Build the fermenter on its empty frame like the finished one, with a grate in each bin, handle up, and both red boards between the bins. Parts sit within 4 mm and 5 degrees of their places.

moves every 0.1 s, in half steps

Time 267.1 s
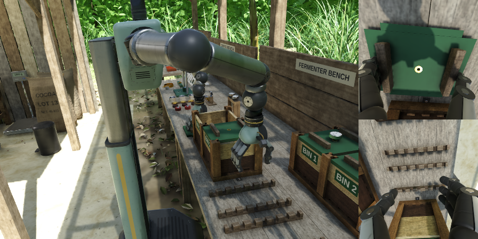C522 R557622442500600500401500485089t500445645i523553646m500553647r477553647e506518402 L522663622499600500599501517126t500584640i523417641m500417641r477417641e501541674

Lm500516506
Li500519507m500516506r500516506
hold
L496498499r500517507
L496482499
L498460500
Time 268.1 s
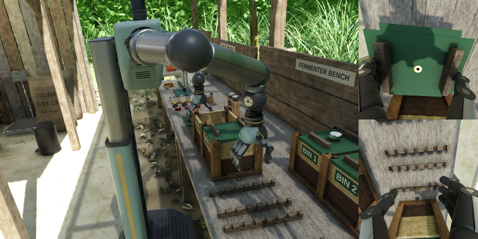C522 R557622443500600500401500485089t500445645i523553646m500553647r477553647e506518402 L523644622499600500599501517126t500583640i523416641m500416640r477416640e496532678

L509386494i500521508m500517507e493450507
L507386495
L509386494
L513390492e502452500
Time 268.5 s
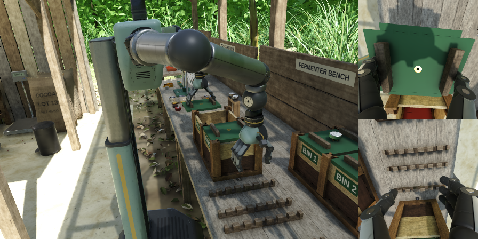C522 R557622442500600500401500485089t500445645i523553646m500553647r477553647e506518402 L526619620500600500599501517126t500583640i523417641m500416640r477416640e493523680

L525408481e528442487
L543430468e556428472
L562456448e585430450
L573478428e602450435
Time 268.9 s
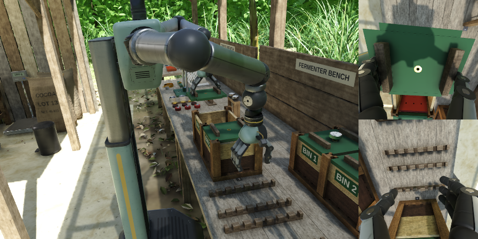C522 R557622443500600500401500485089t500445645i523553646m500553647r477553647e506518402 L533605615499600500599501517126t500583640i523417641m500416640r477416640e504509674

L566494411e605474427
L552496401t500466510i500522508e599484417
L530496395e589488415
L509496391e578494415
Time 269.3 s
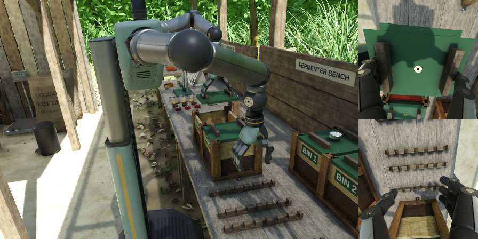C522 R557622442500600500401500485089t500445645i523553646m500553647r477553647e506518402 L547604593499600500599501517126t500583640i523417641m500416640r477416640e525504656

L493498392499500496500e569492411
L481502394e560474404
L471514408e550488406
L468526424e541510424
